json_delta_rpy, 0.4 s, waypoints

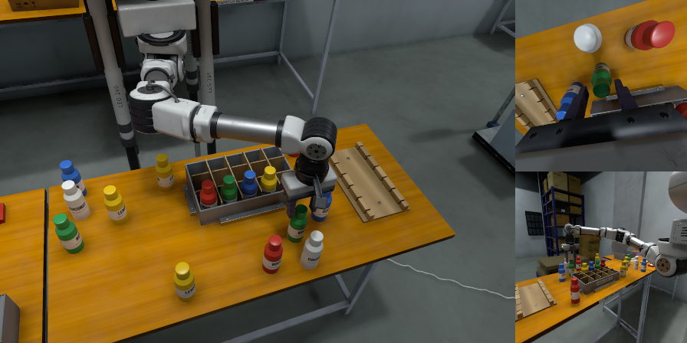R 801 200 117, 0 1 -100, -1 -100 -1, 48. Base. Camera 1255 -124 824, -62 28 -73, 34 94 6

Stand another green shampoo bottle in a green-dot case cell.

{"arm": {"position": {"x": 0.2, "y": -0.2, "z": -9.1}, "rotation": {"roll": -0.1, "pitch": 0.0, "yaw": 0.0}}}
